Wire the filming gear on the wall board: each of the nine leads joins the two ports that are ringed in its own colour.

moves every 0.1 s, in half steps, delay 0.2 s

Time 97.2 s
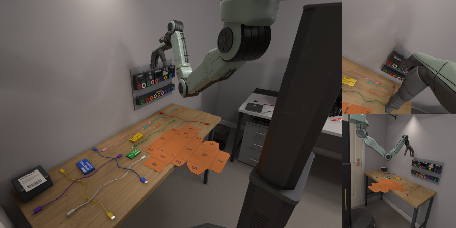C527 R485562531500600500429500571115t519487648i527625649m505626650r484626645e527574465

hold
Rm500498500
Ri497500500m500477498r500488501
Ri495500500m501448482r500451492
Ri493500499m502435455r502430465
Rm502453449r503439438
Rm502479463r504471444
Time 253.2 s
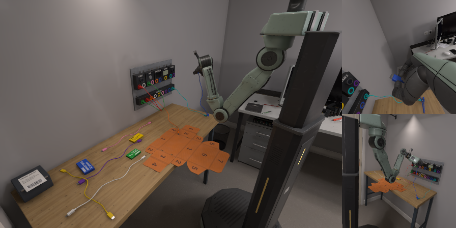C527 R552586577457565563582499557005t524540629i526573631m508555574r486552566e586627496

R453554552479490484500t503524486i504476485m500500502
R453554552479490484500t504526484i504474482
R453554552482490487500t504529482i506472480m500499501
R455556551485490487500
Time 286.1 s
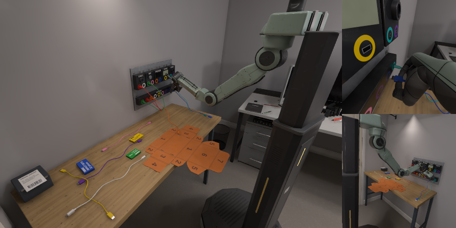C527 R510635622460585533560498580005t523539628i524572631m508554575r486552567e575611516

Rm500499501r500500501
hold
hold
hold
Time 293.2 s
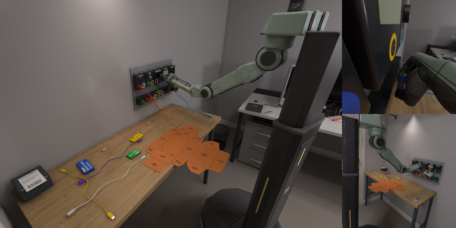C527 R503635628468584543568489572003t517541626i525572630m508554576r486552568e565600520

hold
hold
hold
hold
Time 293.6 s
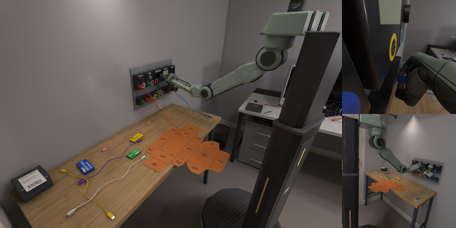C527 R503635628468584543568489572002t517541626i525572630m508554576r486552568e565600520

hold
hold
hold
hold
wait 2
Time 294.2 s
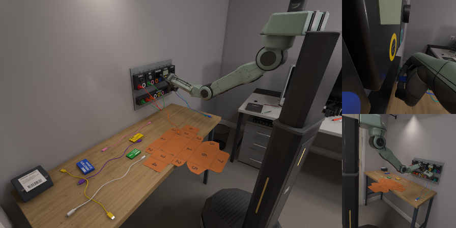C527 R503635628468584543568489572002t517542626i525572630m508554576r486552568e565600520

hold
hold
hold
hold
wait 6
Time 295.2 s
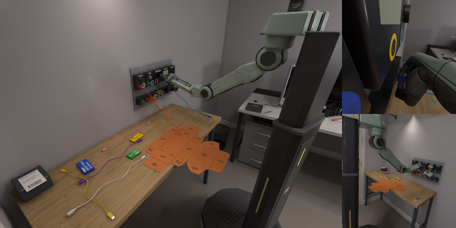C527 R503635628468584543568489572002t517542626i525572630m508554576r486552568e565600520

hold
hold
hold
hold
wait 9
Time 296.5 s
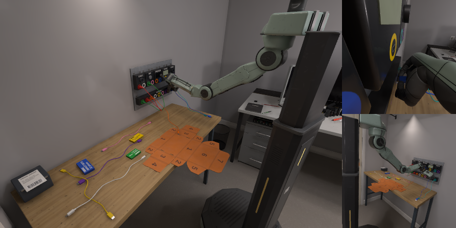C527 R503635628468584543568489572002t517542626i525572630m508554576r486552568e565600520

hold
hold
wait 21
R498500499
R509502492
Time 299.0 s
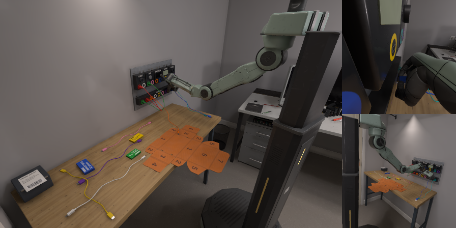C527 R503635628468584543568489572002t517542626i525572630m508554576r486552568e565600520

R522504484493494499500
R534506476486488501500t508524487i505473483m500500499r500501499
R535518472483484501500t507520490i504477486m500501498r500501498
R528536471483482501500t507520491i504478487m500500499
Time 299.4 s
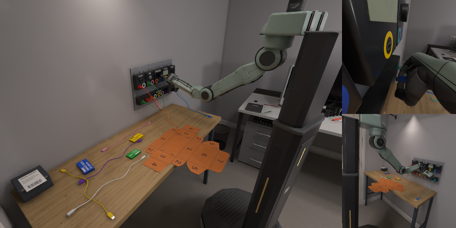C527 R505636625466586539566492575002t518541626i525572630m508554576r486552568e570606518

R507556480489484501500
R488572490496488499500t505516493i503481490m500500499
R478578492498492499500t505513495i503484492
R479576490498492499500m500500501r500500501
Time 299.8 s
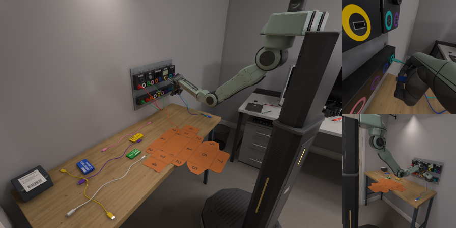C527 R509645620462589526556500583004t519540627i524571631m508554575r486552566e576612516

R482574490500490500500t505517493i502482490
R482572490500492500500t504521490i504479487
R484564494500494500500t505524488i505477485r500499501
R483554501500494500500t506526486i506474483
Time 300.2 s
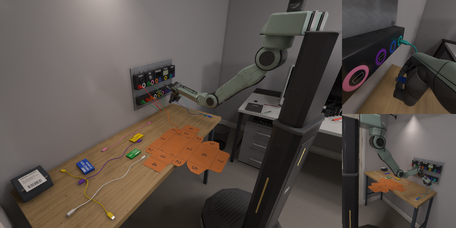C527 R505663617461589523550500586005t520539628i524571631m508554575r486552567e575612515

R485544503t506528484i506472481
R488534505t506529483i506471479
R490530505
R490526505t507527485i506473482
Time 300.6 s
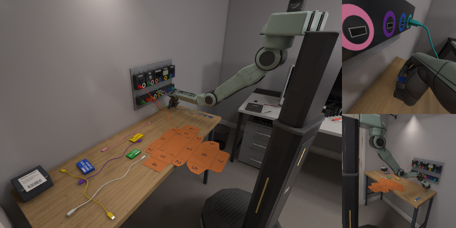C527 R501674617460589521548500588004t520540627i524571631m508554575r486552567e572608517

R493516502t507529483i506471479
hold
Rt506528485i506472481
hold
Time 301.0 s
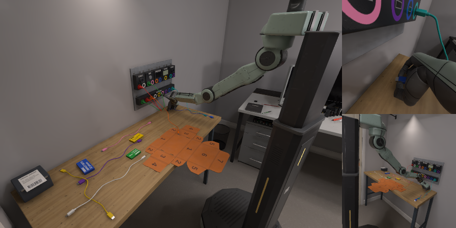C527 R499679618460589521548500588003t520540627i524571631m508554575r486552567e569604519

Rt507529483i506471479
hold
Rt506525486i505474483m500499502r500500501
Rt504512495i502488492m500499506r500498505
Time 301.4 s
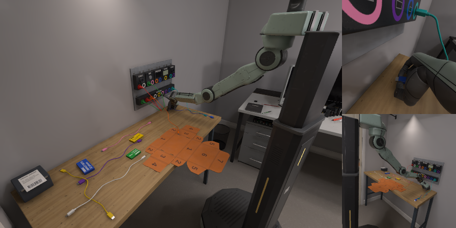C527 R499679618460589521548500588003t519540627i525571631m508554575r486552567e569604519

Rt503496502i499505498m500497510r500499506
Rt503492501i499510499m500499510r500497509
Rt502491502i498510500m500498506r500498508
Rt501491502i499508501m500501505r500499506
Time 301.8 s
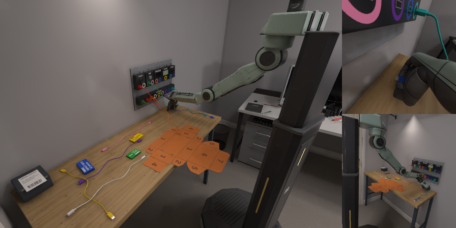C527 R499679618460589521548500588007t522537628i524576630m508552585r486550574e569604519

Ri499502501
Rt500496501
R503492500t499502499i500498499
R504478498t500508498i501494498m500500497r500500497
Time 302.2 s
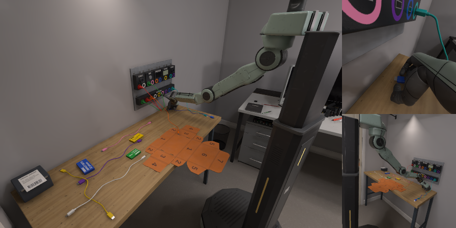C527 R499678618460589521548500588018t523530629i523582631m508552590r486549580e569604519

R516472490t500512496i501491496m500499496r500500496
R534478482501500498500i501492497
R542488476t499495501i499504502m500500503r500500502
R538492480m500500503
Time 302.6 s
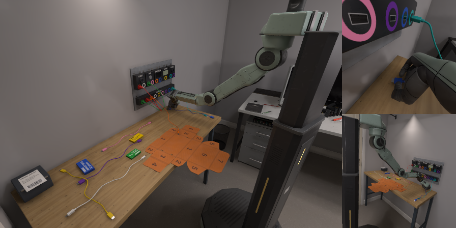C527 R503674616461589522548500588004t523540626i524574627m508552586r486549576e575612515

R525496487
R510498495m500501501
R503500500
hold
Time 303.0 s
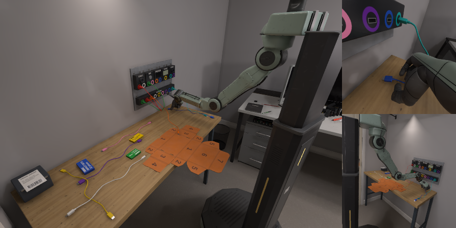C527 R509673613461589522548499588015t522532628i523580630m508552589r486549579e580618510

hold
R495502506500494500500t500503500i500496500
R487506512500482500500t500504500
R481512518500474500500t500504500
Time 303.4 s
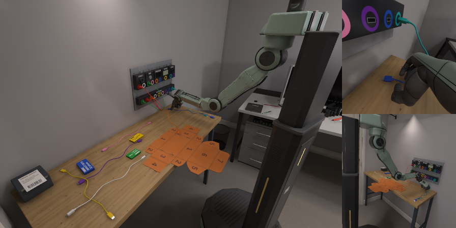C527 R509673613461590521546499589015t522532628i523580631m508553590r486549579e580617511

R482518521500472500500i500498499m500500499
R487520515499480502500t501507497i501492496m500500497r500500497
R496524505499490502500t500500501i500499500m499500500r500500501
R498518499t500501500i500497500m499500500r501500500
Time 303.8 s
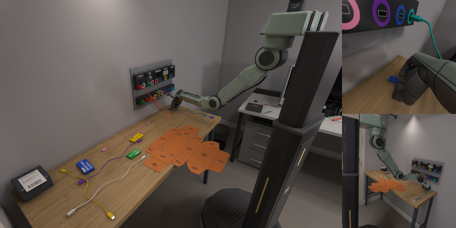C527 R505677617458590513529500596008t522537628i524575629m508553589r486549579e580615515

Rt500497501i499504502m500500502r500500502
R500504500t500498501
hold
Rt500498502i500501501
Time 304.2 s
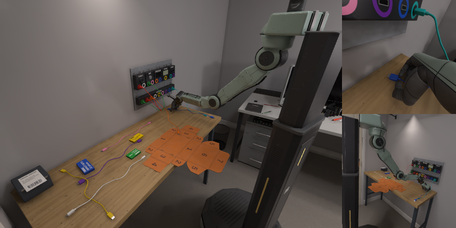C527 R505679617457589512528500596007t522538627i524575630m508553589r486549580e580614516

Rt500502501i501496500
Rt500504501
Ri500495500
Ri500496500
Rt500498500i500499500
